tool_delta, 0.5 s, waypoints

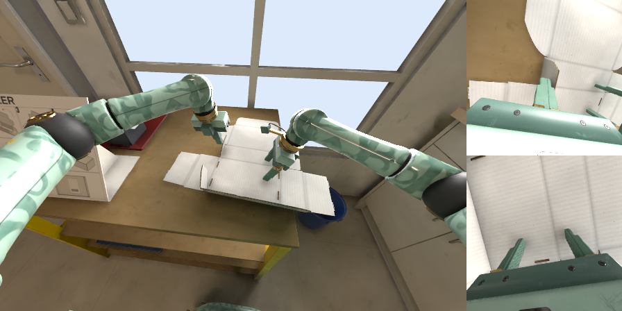R 123 434 355, -34 94 7, 21 0 98, 79. L -52 382 442, 21 96 17, 95 -16 -25, 0. Base. Camera 1251, 0 72 69, 100 0 0

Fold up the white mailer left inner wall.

R497501513500500499501 L440390478521479498500 B500500500
